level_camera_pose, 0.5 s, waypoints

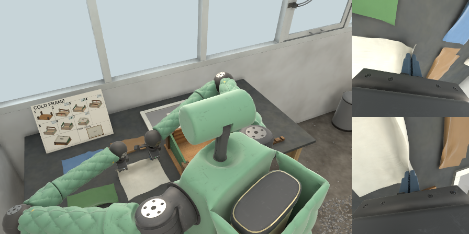R -168 1181 1080, -13 96 26, -41 -29 87, 2. L -333 1181 1003, -12 96 26, -41 -29 86, 2. Base. Camera 1235, -2 63 77, 100 3 0
R458795520487596526459471587002 L417795501488596526459471586002 B500500500

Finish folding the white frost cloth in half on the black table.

R456799524485594531459466585001 L415799505485594531460466585000
